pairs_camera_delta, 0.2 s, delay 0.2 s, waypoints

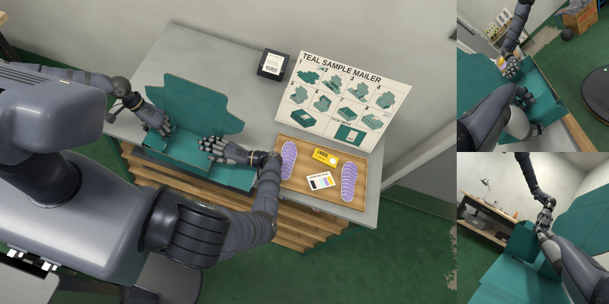R -51 37 1134, -71 26 66, -66 -57 -48, 28, tips 50 106 74, 27 143 96, 4 153 102, -18 145 97, -39 122 85. L -269 -67 1091, -9 46 88, -94 -34 8, 46, tips 15 -19 124, 21 -79 125, 4 -82 125, -13 -76 121, -28 -78 109. Base. Camera 1856, 10 -46 -88

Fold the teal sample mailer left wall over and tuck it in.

R: position x=-2 y=+5 z=+6 rotation rx=-2.6 ry=-0.4 rz=-0.1 grip=+1 thumb thumb_x=+1 thumb_y=-1 thumb_z=+1 index index_x=+0 index_y=+1 index_z=+1 middle middle_x=+0 middle_y=+0 middle_z=+0 ring ring_x=+0 ring_y=+1 ring_z=-1 little little_x=-2 little_y=-2 little_z=+3 | L: position x=+2 y=-2 z=-2 rotation rx=-0.7 ry=+0.5 rz=-0.4 grip=-17 thumb thumb_x=+1 thumb_y=-10 thumb_z=-2 index index_x=+0 index_y=+6 index_z=-1 middle middle_x=+0 middle_y=+2 middle_z=-1 ring ring_x=+0 ring_y=+1 ring_z=+0 little little_x=+0 little_y=+0 little_z=+0 | base forward=+0 left=+0 turn_left=+0.0
